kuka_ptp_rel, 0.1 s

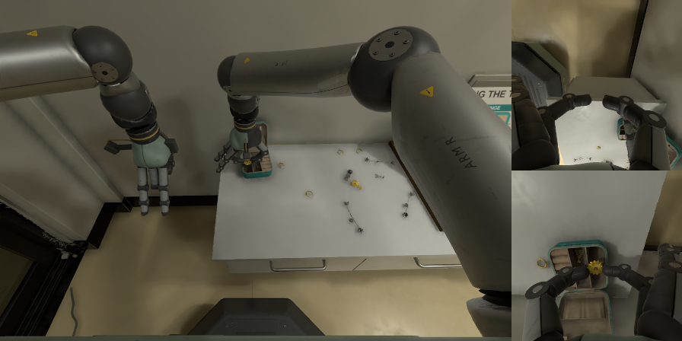R joints 105 -6 -121 63 -67 27 63, 602 29 53, 0 -1 -100, -13 99 -1, 17, tips 0 -19 128, 23 91 138, 0 15 131, -23 95 136. L joints 111 46 -104 116 -85 13 -22, 477 227 132, 1 0 -100, 100 -1 1, 14, tips 0 17 129, 23 -103 129, 0 -15 131, -23 -103 129. Torso joints 280. Base. Head 0 50. Camera 131 1 579, 64 0 -77, 0 -100 0

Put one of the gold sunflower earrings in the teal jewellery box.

R: PTP_REL {A1 -0.48, A2 -0.05, A3 -0.14, A4 -0.15, A5 0.26, A6 -0.33, A7 0.01}
R: GRIP(1.6)
L: GRIP(14.1)
